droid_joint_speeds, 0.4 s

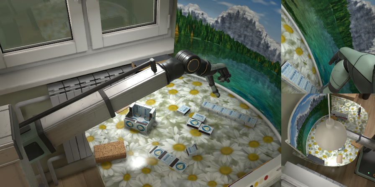R joints 88 102 189 189 -6 -44 -31, 52 -936 886, -39 -41 -82, 44 -87 22, 52, tips 15 1 125, 15 92 126, 6 44 74, -10 40 66. Torso joints 359. Camera -581 -272 1492, 73 -34 -60, -43 -90 -1

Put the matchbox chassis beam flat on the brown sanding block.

[0.02, -0.07, 0.037, 0.038, -0.02, -0.21, -0.21, 0.46, 0.000, 0.000, 0.000, 0.000, 0.000, 0.000, 0.000, 0.000, 0.000, 0.000, 0.000, 0.000, 0.000]
